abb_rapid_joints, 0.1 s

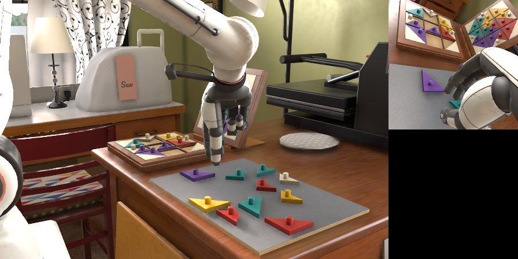R joints 3 2 117 30 62 -110, 533 114 90, 2 4 -100, 45 89 4, 28, tips 22 42 176, 34 91 178, 9 91 178, -14 57 94, -30 55 85. Torso joints 370. Camera 89 -664 371, 44 87 -24, 89 -45 0
MoveAbsJ [3.2,1.9,117.3,29.7,62.4,-110.1], vmax, fine, tool0;
g_MoveTo 28.0;
Set_thumb [21.6,41.9,176.5];
Set_index [33.6,91.4,177.9];
Set_middle [8.5,91.1,177.6];
Set_ring [-14.3,57.3,93.8];
Set_little [-30.5,55.2,84.6];
Set_torso [369.9];

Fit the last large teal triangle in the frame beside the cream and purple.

MoveAbsJ [10.2,3.3,116.0,26.8,66.7,-115.3], vmax, fine, tool0;
Set_thumb [21.7,42.1,176.5];
Set_index [33.5,90.6,178.0];
Set_middle [8.5,91.1,177.5];
Set_ring [-14.3,57.3,93.9];
Set_little [-30.1,55.3,84.7];
